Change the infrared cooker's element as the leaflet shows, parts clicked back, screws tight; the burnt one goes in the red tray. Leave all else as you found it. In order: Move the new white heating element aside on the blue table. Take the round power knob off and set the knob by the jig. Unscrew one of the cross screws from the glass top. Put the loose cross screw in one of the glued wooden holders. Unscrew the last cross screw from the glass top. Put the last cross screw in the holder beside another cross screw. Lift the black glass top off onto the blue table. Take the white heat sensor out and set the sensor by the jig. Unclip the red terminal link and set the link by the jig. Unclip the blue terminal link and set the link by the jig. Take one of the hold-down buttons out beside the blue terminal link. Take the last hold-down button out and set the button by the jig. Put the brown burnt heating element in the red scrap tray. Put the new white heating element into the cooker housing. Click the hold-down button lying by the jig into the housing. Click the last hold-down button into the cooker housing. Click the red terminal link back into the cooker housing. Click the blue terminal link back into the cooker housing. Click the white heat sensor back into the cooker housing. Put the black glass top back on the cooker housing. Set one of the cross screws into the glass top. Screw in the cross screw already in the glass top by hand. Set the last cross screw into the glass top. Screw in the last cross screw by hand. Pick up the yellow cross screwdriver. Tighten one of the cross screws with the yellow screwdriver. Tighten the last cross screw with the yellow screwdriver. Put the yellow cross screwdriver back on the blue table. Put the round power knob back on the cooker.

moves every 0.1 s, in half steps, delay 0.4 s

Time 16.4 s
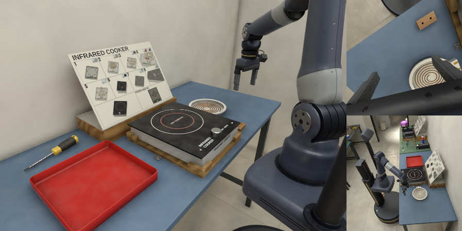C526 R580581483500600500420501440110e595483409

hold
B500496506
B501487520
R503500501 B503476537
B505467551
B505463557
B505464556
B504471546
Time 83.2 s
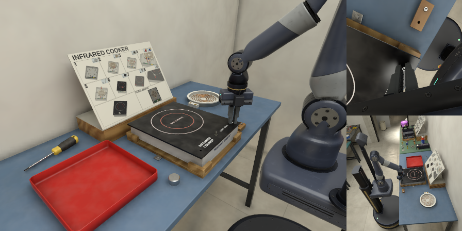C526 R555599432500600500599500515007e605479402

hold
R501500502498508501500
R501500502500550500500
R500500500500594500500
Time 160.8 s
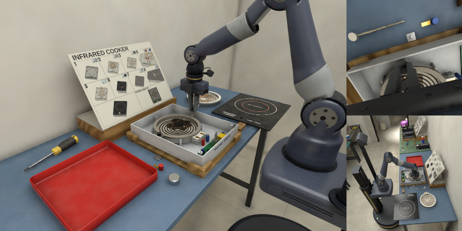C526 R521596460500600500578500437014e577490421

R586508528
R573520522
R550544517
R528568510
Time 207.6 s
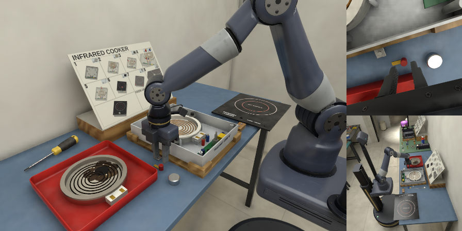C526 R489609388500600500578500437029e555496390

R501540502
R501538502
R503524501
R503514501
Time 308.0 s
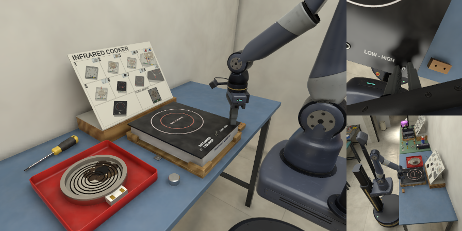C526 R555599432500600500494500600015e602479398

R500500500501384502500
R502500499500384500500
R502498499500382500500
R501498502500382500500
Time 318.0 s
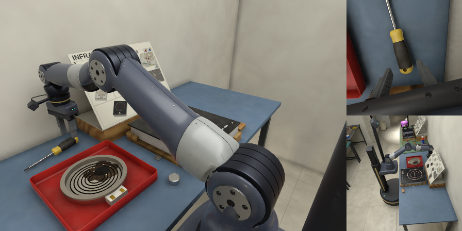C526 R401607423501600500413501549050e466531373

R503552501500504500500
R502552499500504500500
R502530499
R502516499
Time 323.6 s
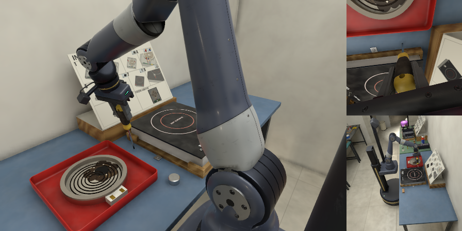C526 R458582410515595528411500546032e505485345

hold
hold
R500502500500500500490
R502498499
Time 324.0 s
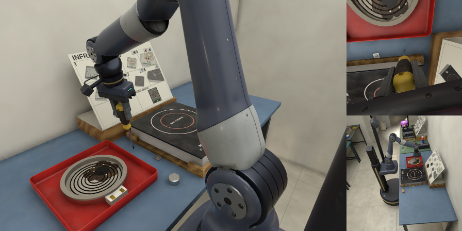C526 R458582410510598519411500546032e506486347

R502482499
R502464499
R502470499
hold
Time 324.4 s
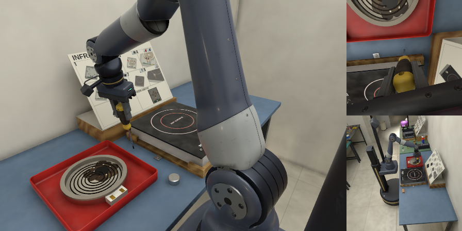C526 R458582410510598519411500546032e506485347

hold
hold
hold
R500454500498468501500
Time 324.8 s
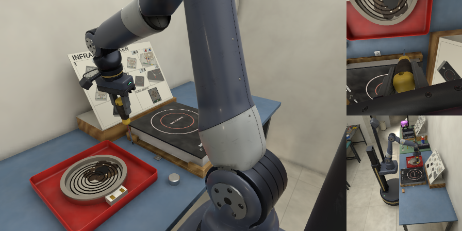C526 R458577410509598519411500546031e508485345

R500412500494436502500
R507400502494426502500
R519418503496428500500
R543442511496426500500
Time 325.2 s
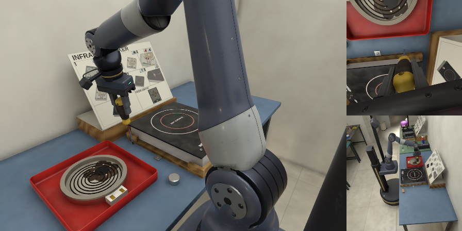C526 R458576410509598519410500543031e508485345

R569468518494424500500
R588488521495424498500
R597496522497424497500
R599500521497426497500
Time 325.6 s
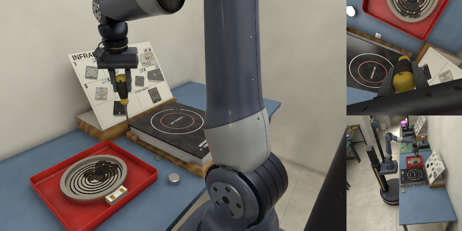C526 R461557411498598517401500489031e516481340

R601500522496426495500
R601500522498426494500
R599498523498426494500
R601500522500424494500
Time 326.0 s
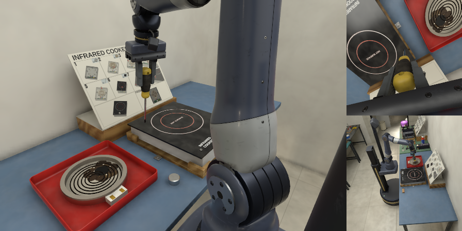C526 R480554415491599510422500437031e524480336

R601500522500426494500
R604500523502426493500
R603500526502426493500
R602500524502424493500
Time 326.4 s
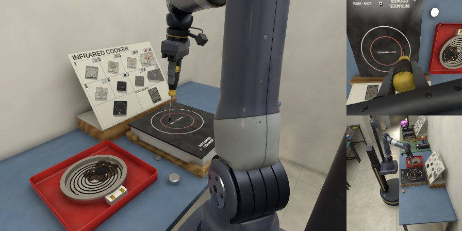C526 R502554420491600502468499405031e527480337

R603500526504424494500
R603500526504426494500
R600500525504426494500
R593508523504424494500
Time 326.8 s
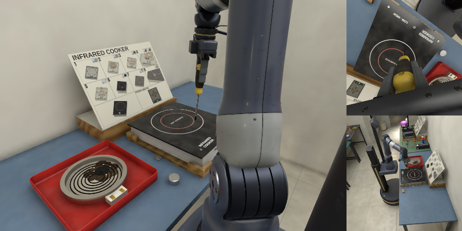C526 R525554425495600499523500403031e530480342

R580512522505430496500
R548510513503456497500
hold
R500500500
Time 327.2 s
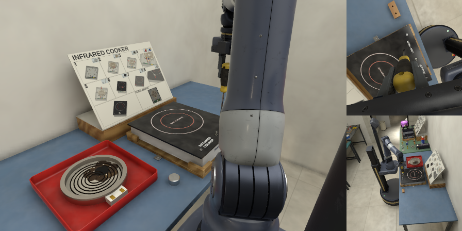C526 R547554430499600500572500430031e535482347

hold
hold
hold
R497498499
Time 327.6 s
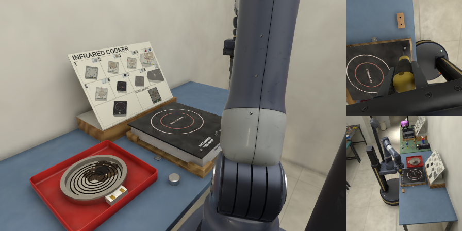C526 R556556432501600501588500452031e537483350

R495500498
hold
hold
R500498500
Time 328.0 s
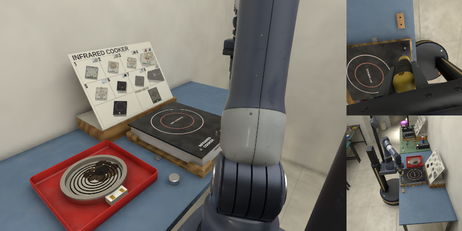C526 R556556432501600501587500451031e537483350

hold
R502504499
R505514496
R505516496
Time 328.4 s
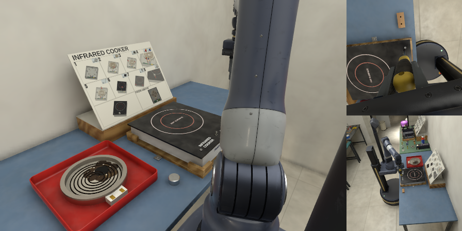C526 R555556432501600501587500452031e537483350

R502514499
R500512500
R499514498
R499510498
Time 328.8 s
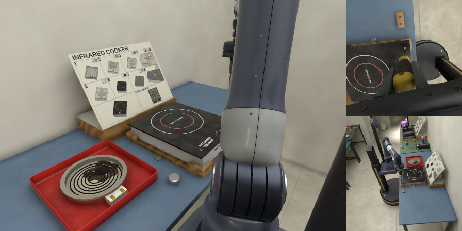C526 R556558432501600501587500451031e537483350

R500504500
hold
hold
R499504498
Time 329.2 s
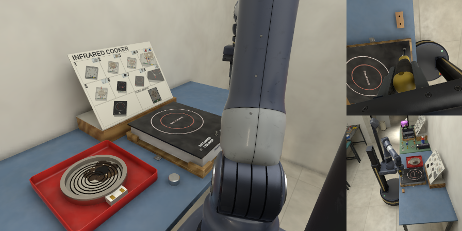C526 R556561431501600501587499451031e538483351

hold
hold
hold
R498504501500544500500
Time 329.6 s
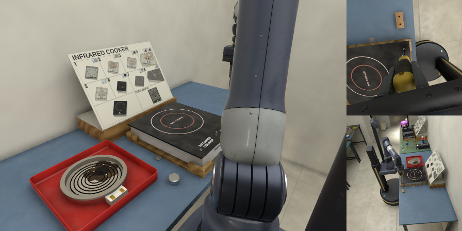C526 R556561431501600501587499451031e538483351

R498506501500590500500
R498506501500608500500
R499506503500610500500
R499506503500610500500
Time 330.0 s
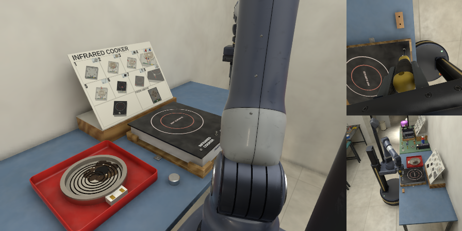C526 R556561431501600501585499448031e538483351

R501506502500608500500
R500504500500608500500
R500504500500610500500
R500504500500612500500
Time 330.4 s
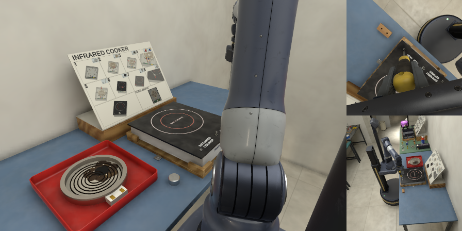C526 R556562432502600500522500402031e538483351

R501504502500612500500
R503504501501612502500
R502504499501606502500
R500504500500582500500
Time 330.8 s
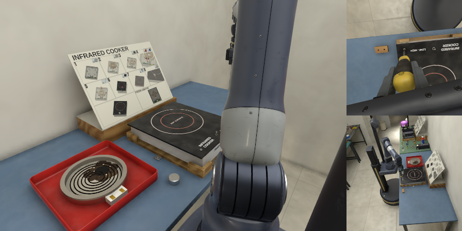C526 R556562432502600499445500417031e538484352

R500504500500558500500
R500504500501544502500
R500504500501542502500
R500504500500542500500
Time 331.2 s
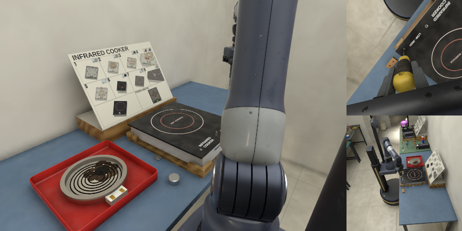C526 R556562432501600499402500478031e538484353

R500504500500542500500
R500504500501542502500
R499504498501542502500
R499504498500542500500
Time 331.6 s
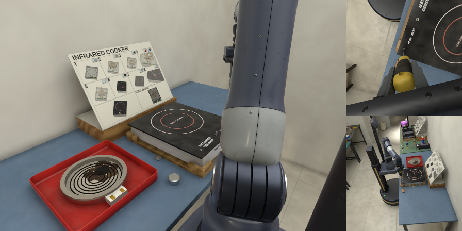C526 R556562432500600498400500508031e538484353

R500504500498544501500
R500504500499542503500
R499504498501544502500
R499504498500544500500
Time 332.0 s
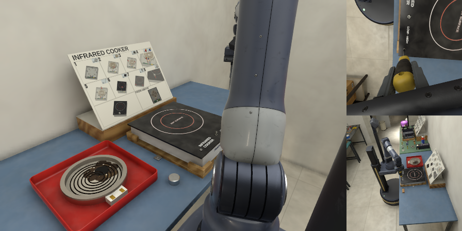C526 R556562432500600499406500534031e538484353

R500500500500498500500
hold
hold
hold
